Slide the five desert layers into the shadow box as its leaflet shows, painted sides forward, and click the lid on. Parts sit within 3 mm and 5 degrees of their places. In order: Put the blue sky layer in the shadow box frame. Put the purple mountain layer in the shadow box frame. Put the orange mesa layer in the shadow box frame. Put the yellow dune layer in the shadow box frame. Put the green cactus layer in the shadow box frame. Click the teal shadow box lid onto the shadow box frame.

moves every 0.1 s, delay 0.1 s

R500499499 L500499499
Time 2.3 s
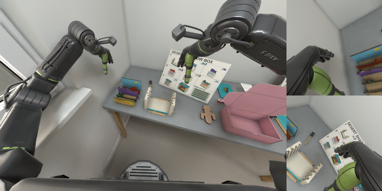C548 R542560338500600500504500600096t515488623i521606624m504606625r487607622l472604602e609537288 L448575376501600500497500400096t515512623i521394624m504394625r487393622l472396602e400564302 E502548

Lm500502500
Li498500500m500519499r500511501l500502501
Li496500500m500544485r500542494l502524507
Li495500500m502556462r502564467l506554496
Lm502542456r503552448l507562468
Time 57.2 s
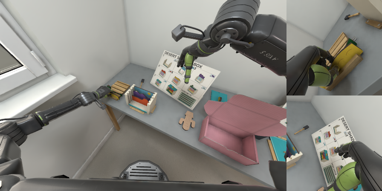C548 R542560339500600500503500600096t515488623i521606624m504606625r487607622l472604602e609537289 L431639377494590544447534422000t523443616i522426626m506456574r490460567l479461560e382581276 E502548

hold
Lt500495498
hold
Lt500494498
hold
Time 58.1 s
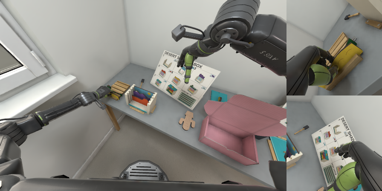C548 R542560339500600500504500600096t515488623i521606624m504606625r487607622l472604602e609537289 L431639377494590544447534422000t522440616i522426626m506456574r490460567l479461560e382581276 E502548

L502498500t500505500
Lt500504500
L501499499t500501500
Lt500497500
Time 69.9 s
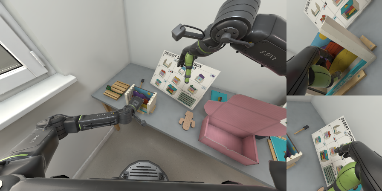C548 R542560339500600500503500600096t515488623i521606624m504606625r487607622l472604602e609537289 L490639353495588547448537423000t521454623i522424626m506456574r490460567l479461560e405596290 E502548

L499497499
L499488499
L500477499
L500467499
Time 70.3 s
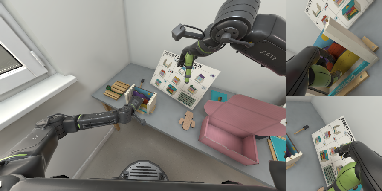C548 R542560339500600500503500600096t515488623i521606624m504606625r487607622l472604602e609537289 L490636352495588547448537423000t521454623i522424626m506456574r490460567l479461560e405595290 E502548

L498461498e496482510
L496453499e494476512
L491451501500500501500e492474510
L478461510501500502500e484474503
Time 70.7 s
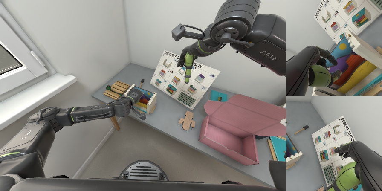C548 R542560339499600500503500600096t515488623i521606624m504606625r487607622l472604602e609537289 L489618352495588547448538423000t521454623i522424626m506456574r490460567l479461560e403588294 E502548

L466474519501500503500
L458487525501500504500
L455494527501500504500
L454499528501500504500
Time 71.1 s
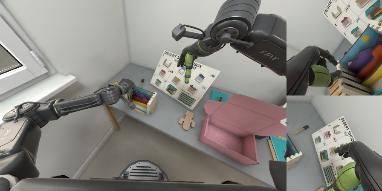C548 R542560339499600500504500600096t515488623i521606624m504606625r487607622l472604602e609537289 L474608361490587548446536424000t521454623i522424626m506456574r490460567l479461560e394578293 E502548

L455499528501500504500t500500499
L455499528501500504500
L455498527501500504500e487485491
L455499527501500504500e490486493
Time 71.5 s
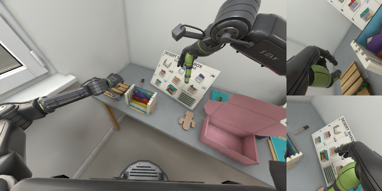C548 R542560339500600500503500600096t515488623i521606624m504606625r487607622l472604602e609537289 L454608374485586549444533424000t522453622i522424626m506456574r490460567l479461560e386572287 E502548

L455499527502500504500e493489495
L456501527502499504500e496491498
L457505526501499504500
L465516522501500504500
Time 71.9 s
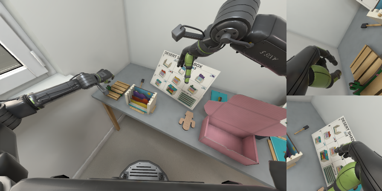C548 R542560339500600500503500600096t515488623i521606624m504606625r487607622l472604602e609537289 L434609386480584550443531424000t522454622i522424626m506456574r490460567l479461560e382567284 E502548

L474528515
L487531508
L495526502
L500515499
